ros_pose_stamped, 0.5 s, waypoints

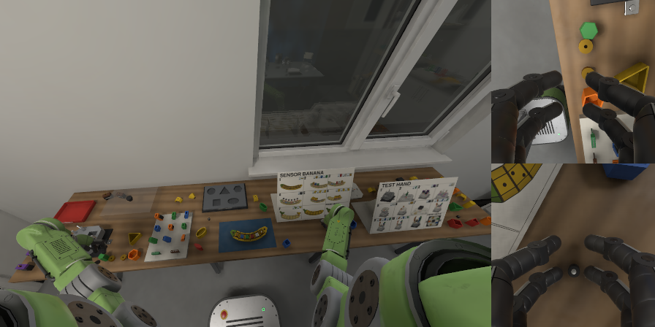R 429 -506 25, 16 -26 -95, -85 -52 0, 22, tips 18 -19 147, 18 19 146, -18 19 147, -18 -19 147. L 362 599 147, 0 0 -100, 99 -16 0, 22, tips 18 19 147, 18 -19 147, -18 -19 147, -18 19 147. Base. Camera 113 -7 915, 68 -7 -73, -10 -100 0
right_pose: {position: {x: 0.4287, y: -0.5059, z: 0.0252}, orientation: {x: 0.862, y: -0.482, z: 0.135, w: 0.076}}
right_gripper: {position: 0.0216}
right_thumb: {thumb_x: 0.0184, thumb_y: -0.0188, thumb_z: 0.1467}
right_index: {index_x: 0.0184, index_y: 0.0188, index_z: 0.1464}
right_middle: {middle_x: -0.0184, middle_y: 0.0190, middle_z: 0.1468}
right_ring: {ring_x: -0.0184, ring_y: -0.0192, ring_z: 0.1465}
left_pose: {position: {x: 0.3623, y: 0.5994, z: 0.1467}, orientation: {x: -0.762, y: -0.648, z: 0.000, w: 0.002}}
left_gripper: {position: 0.0221}
left_thumb: {thumb_x: 0.0185, thumb_y: 0.0193, thumb_z: 0.1468}
left_index: {index_x: 0.0184, index_y: -0.0188, index_z: 0.1469}
left_middle: {middle_x: -0.0184, middle_y: -0.0188, middle_z: 0.1468}
left_ring: {ring_x: -0.0184, ring_y: 0.0186, ring_z: 0.1468}
base: {forward: 0.0000, left: 0.0000, turn_left: 0.000}

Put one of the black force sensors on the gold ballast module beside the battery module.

right_pose: {position: {x: 0.4275, y: -0.5054, z: 0.0199}, orientation: {x: 0.862, y: -0.481, z: 0.136, w: 0.078}}
right_gripper: {position: 0.0166}
right_thumb: {thumb_x: 0.0184, thumb_y: -0.0147, thumb_z: 0.1467}
right_index: {index_x: 0.0184, index_y: 0.0157, index_z: 0.1464}
right_middle: {middle_x: -0.0184, middle_y: 0.0158, middle_z: 0.1466}
right_ring: {ring_x: -0.0184, ring_y: -0.0161, ring_z: 0.1465}
left_pose: {position: {x: 0.3623, y: 0.5995, z: 0.1466}, orientation: {x: -0.762, y: -0.648, z: 0.000, w: 0.002}}
left_thumb: {thumb_x: 0.0185, thumb_y: 0.0197, thumb_z: 0.1467}
left_index: {index_x: 0.0184, index_y: -0.0187, index_z: 0.1469}
left_middle: {middle_x: -0.0184, middle_y: -0.0184, middle_z: 0.1469}
left_ring: {ring_x: -0.0184, ring_y: 0.0184, ring_z: 0.1469}
base: {forward: 0.0000, left: -0.0001, turn_left: 0.000}
